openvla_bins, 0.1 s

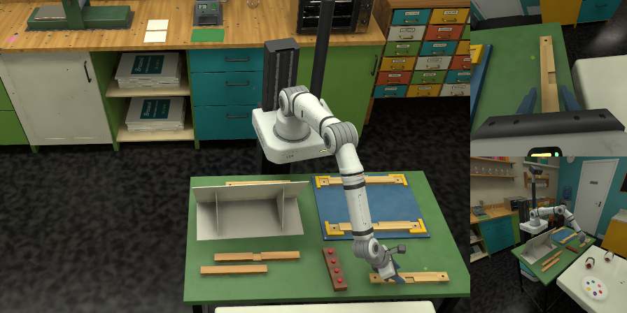R 582 417 1614, 68 52 52, 2 70 -72, 48. Base. Camera 1470, -1 -72 -70

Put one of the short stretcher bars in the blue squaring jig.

128 131 131 128 128 128 112 128 128 128
